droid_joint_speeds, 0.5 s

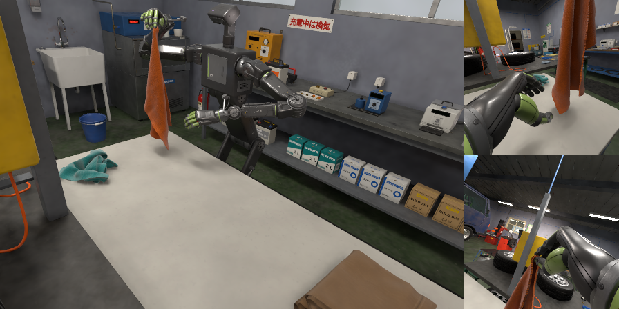R joints 89 41 -46 125 43 -58 66, 461 -32 1413, 61 63 -49, 52 15 84, 0, tips 16 37 122, 21 47 125, 5 43 123, -12 47 122, -28 84 110. L joints -4 73 -23 131 42 -10 54, 386 160 992, 19 -68 -71, -89 19 -42, 52, tips 15 -14 125, 21 -80 125, 4 -81 125, -13 -81 122, -28 -83 109. Torso joints 475. Base. Camera 1199 1222 1549, -64 -61 -47, -72 69 8

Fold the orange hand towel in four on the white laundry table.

[0.00, 0.00, 0.00, 0.00, 0.00, 0.00, 0.00, 1.00, 0.000, 0.000, 0.000, 0.000, 0.000, 0.000, 0.000, 0.000, 0.000, 0.000, 0.000, 0.000, 0.000, 0.000, 0.000, -0.17, -0.40, 0.06, -0.06, 0.01, 0.01, 0.15, 0.49, 0.000, -0.004, 0.000, 0.000, 0.002, 0.000, 0.000, 0.003, 0.000, 0.000, 0.002, 0.000, 0.001, 0.003, -0.001, 0.000, 0.000, 0.000, 0.000]
